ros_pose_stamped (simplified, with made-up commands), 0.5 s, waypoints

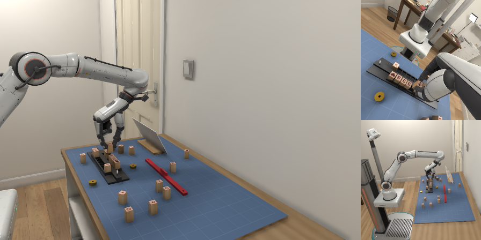R 530 182 96, -1 -1 -100, -100 -9 1, 5, tips 21 48 176, 22 84 178, 9 64 89, -15 61 80, -31 60 72. Base. Camera 344 -891 489, 41 87 -26, 91 -42 3
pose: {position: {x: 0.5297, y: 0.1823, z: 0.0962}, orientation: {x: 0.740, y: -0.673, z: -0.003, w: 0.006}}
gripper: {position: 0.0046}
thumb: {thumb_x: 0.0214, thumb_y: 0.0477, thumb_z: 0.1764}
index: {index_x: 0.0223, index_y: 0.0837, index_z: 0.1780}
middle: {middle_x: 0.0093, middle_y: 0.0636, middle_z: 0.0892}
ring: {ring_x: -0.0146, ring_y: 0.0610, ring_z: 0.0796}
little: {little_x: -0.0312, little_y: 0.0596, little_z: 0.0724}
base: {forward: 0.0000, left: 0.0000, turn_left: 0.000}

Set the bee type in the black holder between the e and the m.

pose: {position: {x: 0.5281, y: 0.1821, z: 0.0809}, orientation: {x: 0.741, y: -0.672, z: -0.005, w: 0.005}}
gripper: {position: 0.0000}
thumb: {thumb_x: 0.0226, thumb_y: 0.0595, thumb_z: 0.1732}
index: {index_x: 0.0238, index_y: 0.0720, index_z: 0.1742}
middle: {middle_x: 0.0092, middle_y: 0.0630, middle_z: 0.0897}
ring: {ring_x: -0.0149, ring_y: 0.0615, ring_z: 0.0792}
little: {little_x: -0.0301, little_y: 0.0587, little_z: 0.0728}
base: {forward: 0.0001, left: -0.0001, turn_left: 0.000}
